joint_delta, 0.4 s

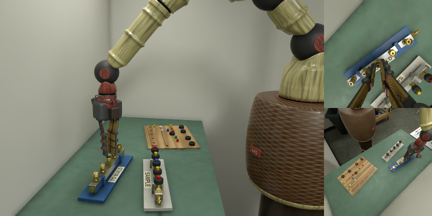R joints 13 46 27 67 0 39 -134, 701 -156 946, -1 0 -100, -86 -51 0, 13. Torso joints 410. Base. Camera 771 769 1333, -27 -93 -24, -96 27 3

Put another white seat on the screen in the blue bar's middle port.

R500502501499500498501497 B500500500
